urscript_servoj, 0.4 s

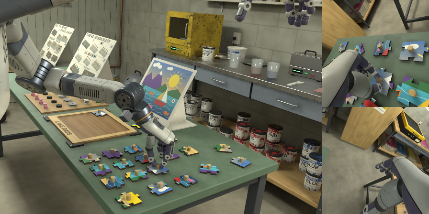R joints 110 17 -82 83 -106 91 -116, 607 -13 468, 0 0 -100, 100 0 0, 96, tips 15 -12 123, 21 106 124, 4 106 125, -13 107 122, -28 104 102. L joints 13 51 -33 109 41 -53 13, 494 250 22, 0 -1 -100, -91 42 0, 1, tips 15 -33 124, 16 -55 126, 7 -43 72, -10 -40 64, -21 -39 57. Torso joints 791. Camera 247 -568 478, 27 91 -31, 96 -26 7
servoj([1.9248, 0.3050, -1.4229, 1.4493, -1.8528, 1.5929, -2.0210]) # right
rq_move(0) # right
set_thumb([0.015, -0.012, 0.123]) # right
set_index([0.021, 0.106, 0.124]) # right
set_middle([0.004, 0.106, 0.125]) # right
set_ring([-0.013, 0.107, 0.122]) # right
set_little([-0.028, 0.104, 0.102]) # right
servoj([0.2249, 0.8849, -0.5818, 1.8958, 0.7224, -0.9172, 0.2285]) # left
rq_move(252) # left
set_thumb([0.015, -0.033, 0.124]) # left
set_index([0.016, -0.055, 0.126]) # left
set_middle([0.007, -0.043, 0.072]) # left
set_ring([-0.010, -0.040, 0.064]) # left
set_little([-0.021, -0.039, 0.057]) # left
set_torso([0.791])

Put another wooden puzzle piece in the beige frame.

servoj([1.9257, 0.3034, -1.4229, 1.4495, -1.8528, 1.5940, -2.0196]) # right
servoj([0.1941, 1.0448, -0.5071, 1.9625, 0.8828, -0.8928, 0.1887]) # left
rq_move(254) # left
set_thumb([0.016, -0.039, 0.123]) # left
set_index([0.017, -0.050, 0.124]) # left
set_middle([0.007, -0.043, 0.068]) # left
set_ring([-0.010, -0.040, 0.060]) # left
set_little([-0.020, -0.040, 0.054]) # left
